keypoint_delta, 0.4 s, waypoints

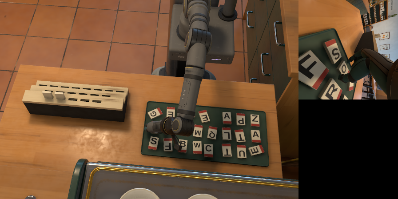R 14 1312 639, 5 91 42, -99 0 10, 27, tips 13 12 105, 13 67 105, 5 37 62. Base. Camera 1334, -1 86 51, 100 1 0

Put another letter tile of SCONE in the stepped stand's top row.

R499506499498500499507500499t500502500i500498500m500500500 B500500500
